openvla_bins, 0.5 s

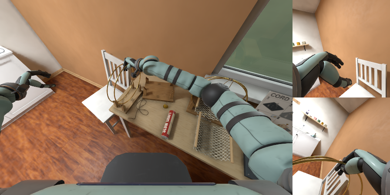R -127 -168 607, -53 33 78, -48 -87 4, 0, tips 12 51 98, 18 35 103, 4 32 100. L -440 -79 470, 35 -7 93, 56 81 -15, 44, tips 12 -11 105, 18 -68 105, 3 -67 106. Base. Head 0 50. Camera 1456, 0 -61 -80

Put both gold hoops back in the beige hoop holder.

128 132 133 128 128 128 0 128 128 128 128 128 128 128 128 128 128 128 128 128 128 128 140 128 128 128 128 128 128 128 128 128 128 128 128 128 128
